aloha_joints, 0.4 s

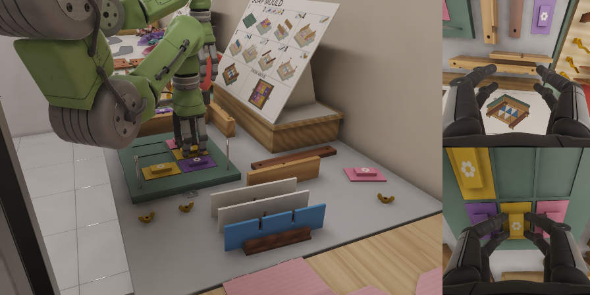R joints -50 -4 13 97 130 135 90, 308 76 34, 1 0 -100, 0 100 0, 26, tips 18 -21 146, 18 21 146, -18 21 146, -18 -20 146. L joints 22 -27 76 59 128 138 20, 430 339 136, 0 0 -100, -7 100 0, 66, tips 18 41 147, 18 -41 146, -18 -42 147, -18 41 146. Torso joints 777. Base. Camera 110 -640 407, 32 83 -45, 93 -37 -1
[0.382, -0.473, 1.326, 1.026, 2.228, 2.400, 0.350, 0.52, 0.018, 0.041, 0.147, 0.018, -0.041, 0.146, -0.018, -0.042, 0.147, -0.018, 0.041, 0.146, -0.881, -0.072, 0.234, 1.692, 2.263, 2.348, 1.574, 0.21, 0.018, -0.021, 0.146, 0.018, 0.021, 0.146, -0.018, 0.021, 0.146, -0.018, -0.020, 0.146, 0.777, 0.000, 0.000, 0.000]

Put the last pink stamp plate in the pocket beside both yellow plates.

[0.383, -0.474, 1.327, 1.027, 2.229, 2.401, 0.349, 0.52, 0.018, 0.041, 0.147, 0.018, -0.041, 0.146, -0.018, -0.042, 0.147, -0.018, 0.042, 0.147, -0.856, -0.100, 0.332, 1.709, 2.136, 2.522, 1.429, 0.37, 0.018, -0.031, 0.147, 0.018, 0.031, 0.146, -0.018, 0.032, 0.146, -0.018, -0.032, 0.146, 0.777, 0.000, 0.000, 0.000]
